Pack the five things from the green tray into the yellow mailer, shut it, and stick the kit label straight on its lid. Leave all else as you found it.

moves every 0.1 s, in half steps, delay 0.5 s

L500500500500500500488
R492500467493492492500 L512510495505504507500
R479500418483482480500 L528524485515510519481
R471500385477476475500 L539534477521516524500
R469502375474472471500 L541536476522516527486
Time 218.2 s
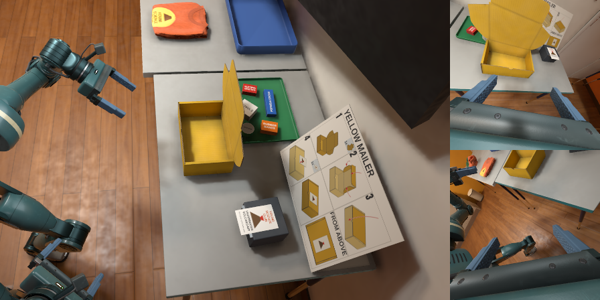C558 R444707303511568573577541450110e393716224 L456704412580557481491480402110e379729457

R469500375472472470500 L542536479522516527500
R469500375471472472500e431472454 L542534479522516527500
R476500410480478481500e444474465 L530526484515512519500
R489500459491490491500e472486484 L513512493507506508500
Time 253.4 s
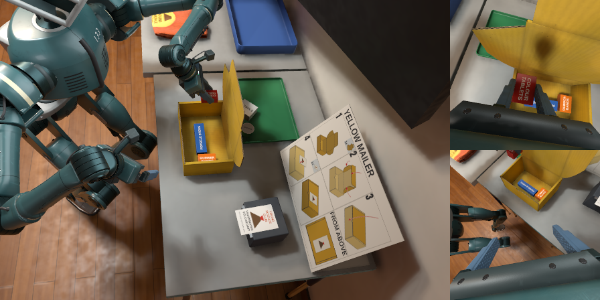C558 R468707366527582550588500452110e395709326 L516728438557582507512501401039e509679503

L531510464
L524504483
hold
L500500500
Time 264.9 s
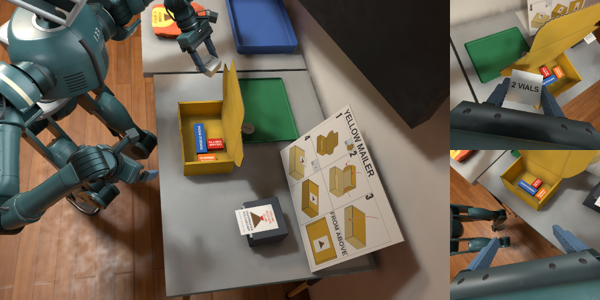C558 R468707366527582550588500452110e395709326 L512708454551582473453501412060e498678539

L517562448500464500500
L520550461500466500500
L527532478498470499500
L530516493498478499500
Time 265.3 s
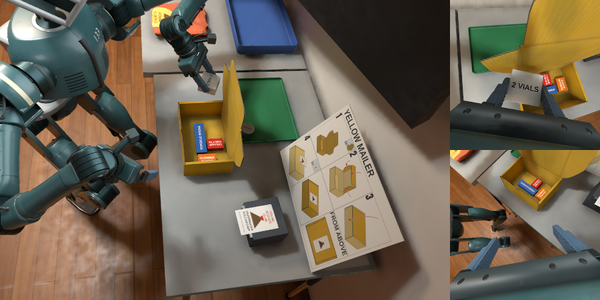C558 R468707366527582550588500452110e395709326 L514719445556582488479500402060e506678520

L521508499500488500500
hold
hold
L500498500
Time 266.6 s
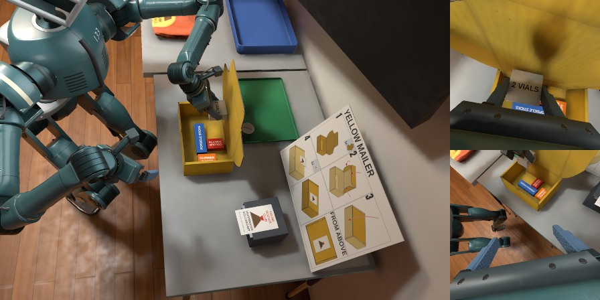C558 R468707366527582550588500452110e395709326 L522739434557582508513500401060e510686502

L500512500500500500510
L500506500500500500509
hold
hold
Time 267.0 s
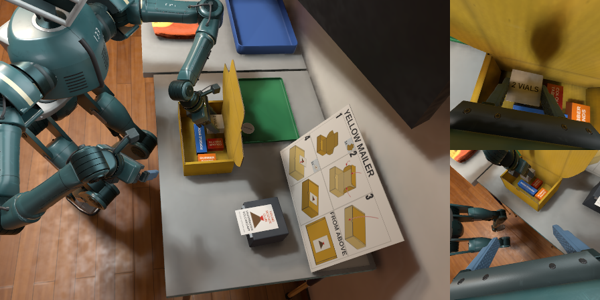C558 R468707365527582550588500452110e395709326 L521755434556582507512500401060e511693501

hold
hold
L500456500
L500414500
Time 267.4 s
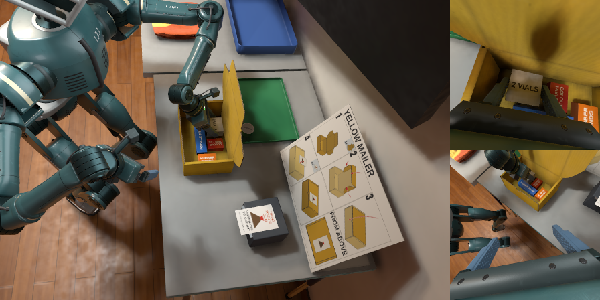C558 R468707366527582550588500452110e395709326 L521758434557582507512500401069e511694501

L498398504
L497404510500502500500
L494416526500516500500e490454546
L490430542501528498500
L489440553499534497500
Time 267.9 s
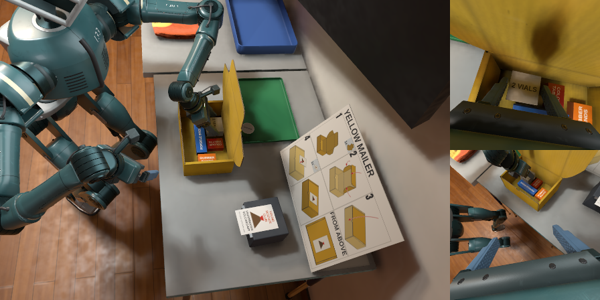C558 R468707366527582550588500452110e395709326 L521749434557582507512500401069e510690502

L488446555500536500497
L487446556500538500500
L486448558500536500500
L486448558500536500500
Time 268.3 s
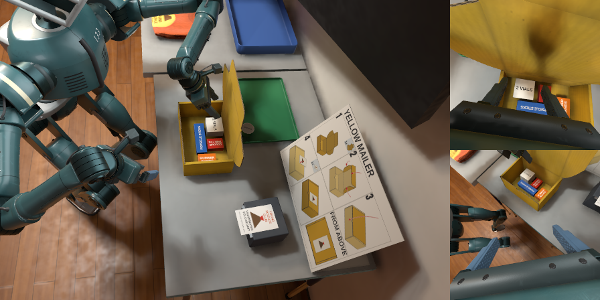C558 R468707365527582550588500452110e395710326 L520730439557582501501500400069e508680512

L485446557500536500500
L485446557501536498500
L489448557503536499500
L496454552502536501500
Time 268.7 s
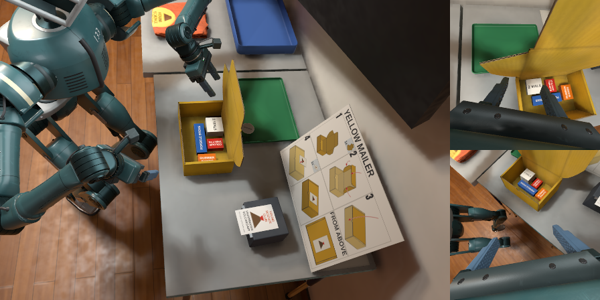C558 R468707366527582550588500452110e395709326 L517719452556582485474499403066e501679534

L505460547500536500500
L518466540500536500500
L529472535500536500500
L542480528501538498500
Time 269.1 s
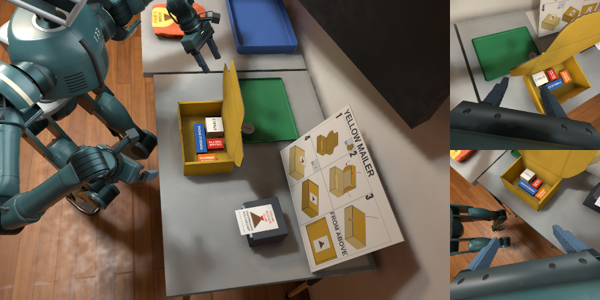C558 R468707366527582550588500452110e395709326 L514707464550582470449500414066e490683553

L553488520501538498500
L562496511501536498500
L565504504501536498500
L563512496501536498500
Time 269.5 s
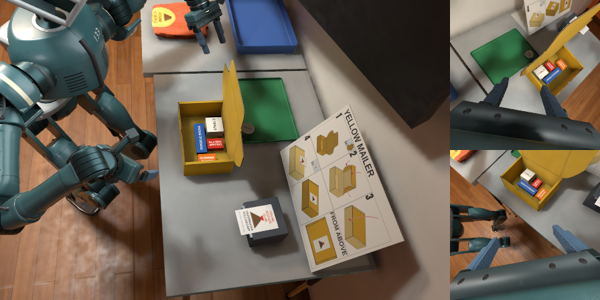C558 R468707366527582550588500452110e395709326 L518699473539582458428499431066e481688562

L555520488501536498500
L547528477501536498500e531490471
L540536469501536498500e532490467
L531544460501536498500e533498465
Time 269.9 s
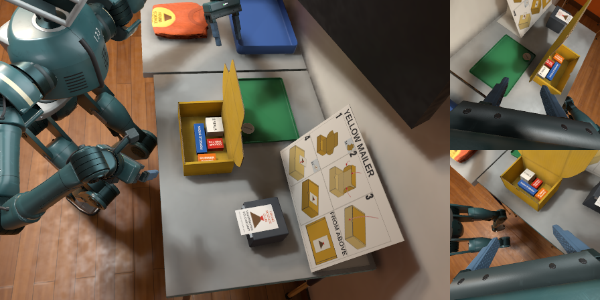C558 R468707366527582550588500452110e395709326 L530698476527582449411500454066e482689561

L524554452500536500500e536502460
L520556447498536499500
L518558446499536497500
L515560447501536498500
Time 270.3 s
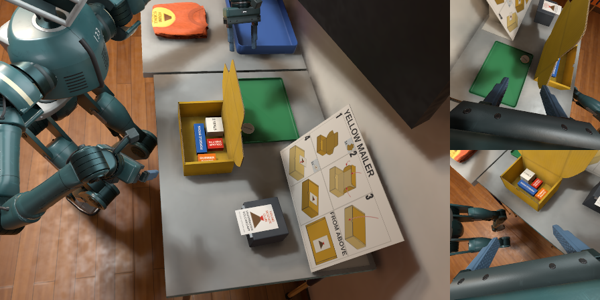C558 R468707366527582550588500452110e395709326 L541704471512582444402500479066e488687555

L515558447501536498500
L515558447500536500500
L515560447500534500500
L515560447500534500500
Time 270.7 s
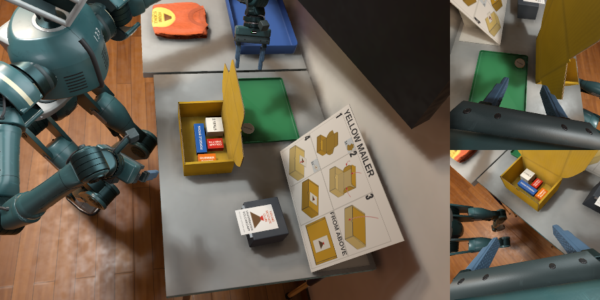C558 R468707366527582550588500452110e395709326 L545716460496582442400500507066e497688545

L517558448501536498500
L517558448501536498500
L515556452501534498500
L508536471501520498500
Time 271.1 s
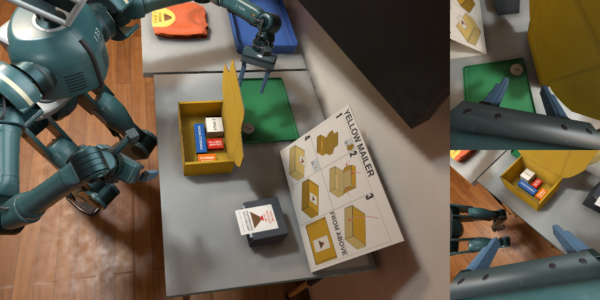C558 R468707366527582550588500452110e395709326 L549729449481582446406500534066e505692531

hold
L502498501498500499500
L502498501
L500500500500500500500
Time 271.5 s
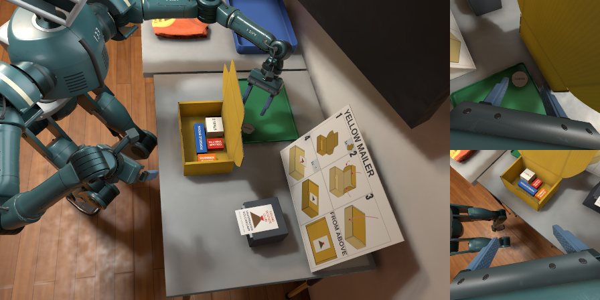C558 R468707365527582550588500452110e395709326 L552741438467582453418500557066e510697510

L498504499
L491528487
L486556475502500501500
L488566478
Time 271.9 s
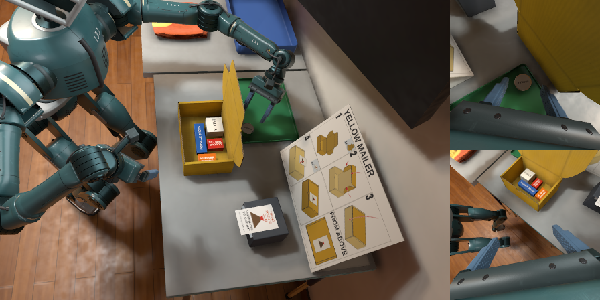C558 R468707366527582550588500452110e395709326 L552743436466582453420501560066e510698507

L494558490
L498540499
L500524500
L501510498
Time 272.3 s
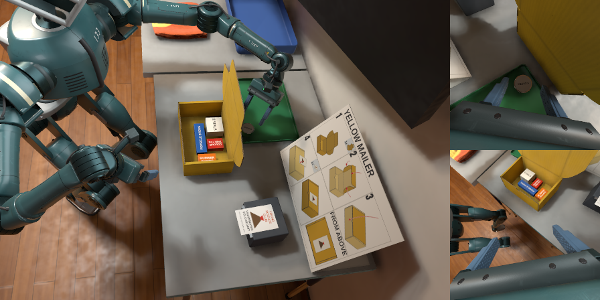C558 R468707366527582550588500452110e395709326 L550749434466582454420500560066e510700506

L500504500
hold
L500500500500500500474
hold
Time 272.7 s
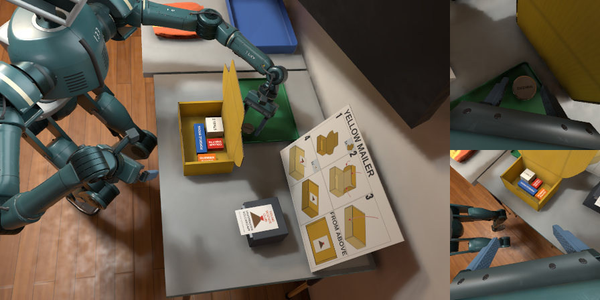C558 R468707366527582550588500452110e395709326 L550758432465582454420500560066e510705505

L500500500
hold
hold
hold
